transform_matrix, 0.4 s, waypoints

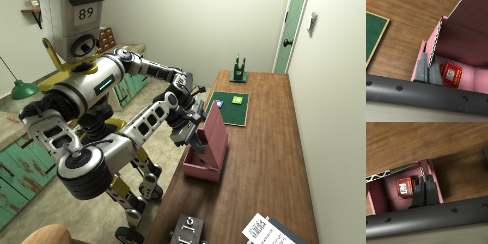R 488 -85 153, 52 -5 -85, -14 -99 -3, 2. L 496 101 125, 73 1 -68, 4 -100 3, 2. Camera 595 -511 639, -27 73 -63, 96 28 -9
right matrix: 0.844 -0.142 0.517 0.488 -0.136 -0.989 -0.050 -0.085 0.519 -0.028 -0.854 0.153; gripper: 0.002
left matrix: 0.678 0.040 0.734 0.496 0.049 -0.999 0.009 0.101 0.733 0.030 -0.680 0.125; gripper: 0.002

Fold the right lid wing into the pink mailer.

right matrix: 0.661 -0.107 0.743 0.465 -0.094 -0.994 -0.059 -0.085 0.744 -0.031 -0.667 0.129; gripper: 0.000
left matrix: 0.438 0.004 0.899 0.481 0.029 -1.000 -0.010 0.103 0.899 0.031 -0.438 0.101; gripper: 0.000
